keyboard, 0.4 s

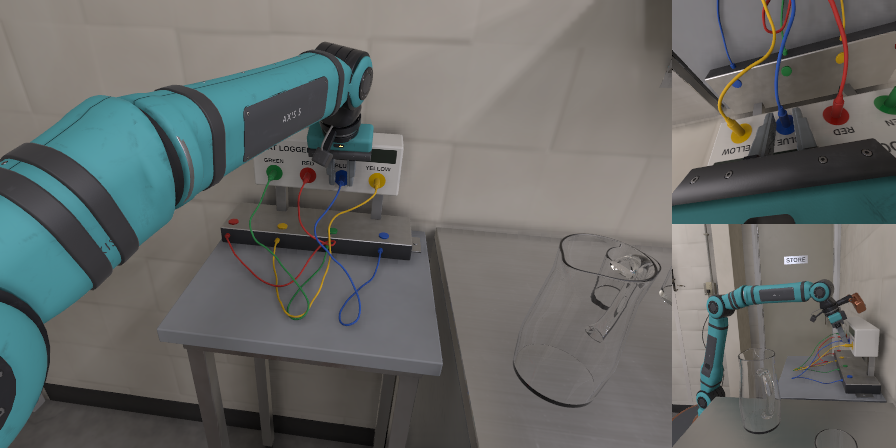R 20 304 712, 5 91 41, -99 0 12, 24. Camera 1374, 2 50 87, 100 -3 0

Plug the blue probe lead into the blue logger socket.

> r5 s1
